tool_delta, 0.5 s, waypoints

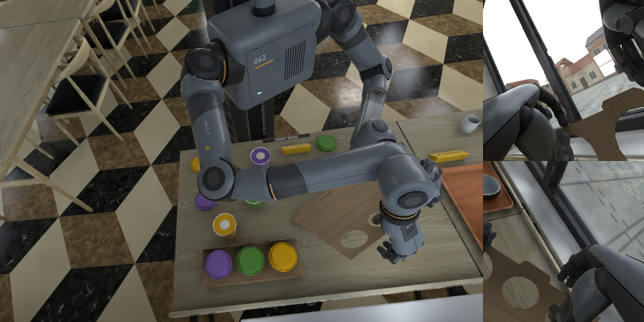R 267 633 190, -14 94 32, 48 35 -81, 38, tips 17 20 123, 26 74 125, 6 74 124, -15 74 121. L 396 664 267, 28 71 -65, -52 68 52, 2, tips 17 -31 108, 25 -55 109, 6 -45 63, -13 -42 57. Base. Camera 881, -9 83 54, 99 11 0

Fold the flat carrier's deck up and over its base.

R501507505500497491499t500500500i500500500m500500500r500501500 L500499500500500500498t501494497i500506497m500500501r500500500 B500500500
